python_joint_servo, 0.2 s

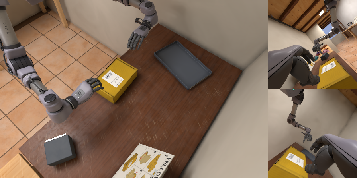R joints 19 18 85 98 -96 -76, 472 -151 993, -3 67 -74, -2 74 67, 49, tips 15 15 125, 23 79 126, 5 79 126, -14 79 121, -35 80 110. L joints 2 32 102 108 -75 -74, 429 194 993, 14 -66 -74, -15 73 -67, 50, tips 15 -15 125, 23 -79 125, 5 -80 126, -14 -80 121, -35 -80 109. Torso joints 637. Base. Camera 890 -363 1769, -29 39 -87, 75 66 5
right.servo_j([0.328, 0.316, 1.487, 1.708, -1.679, -1.334])
right.gripper.move(0.049)
right.move_thumb(0.015, 0.015, 0.125)
right.move_index(0.023, 0.079, 0.126)
right.move_middle(0.005, 0.079, 0.126)
right.move_ring(-0.014, 0.079, 0.121)
right.move_little(-0.035, 0.080, 0.110)
left.servo_j([0.032, 0.556, 1.778, 1.881, -1.306, -1.298])
left.gripper.move(0.050)
left.move_thumb(0.015, -0.015, 0.125)
left.move_index(0.023, -0.079, 0.125)
left.move_middle(0.005, -0.080, 0.126)
left.move_ring(-0.014, -0.080, 0.121)
left.move_little(-0.035, -0.080, 0.109)
torso.move(0.637)
base.move(0.000, 0.000, 0.000)

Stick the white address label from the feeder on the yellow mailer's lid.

finish()
